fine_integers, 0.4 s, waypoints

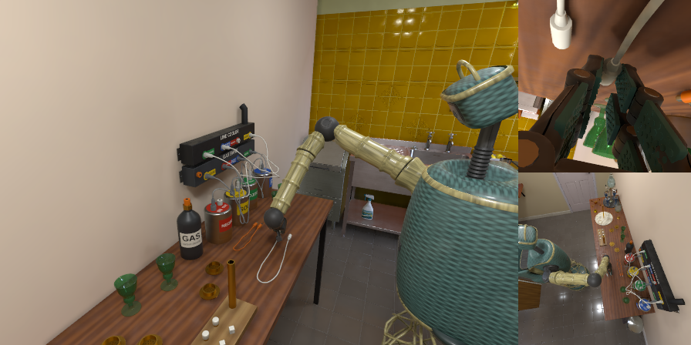R 698 -246 52, 9 -74 -66, 99 12 0, 15. Base. Camera 335 908 804, 36 -86 -35, -92 -39 1
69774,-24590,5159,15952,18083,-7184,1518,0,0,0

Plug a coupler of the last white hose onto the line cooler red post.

72502,-23254,20631,15965,18085,-7186,74,-24,0,-1
